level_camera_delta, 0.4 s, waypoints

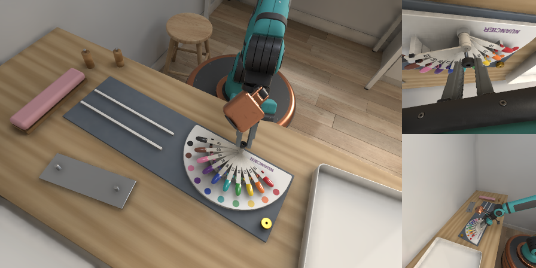R 156 567 348, -9 80 -59, 99 0 -14, 18. Camera 653, 6 84 54, 100 -7 0

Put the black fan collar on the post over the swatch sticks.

R500506500500500500494
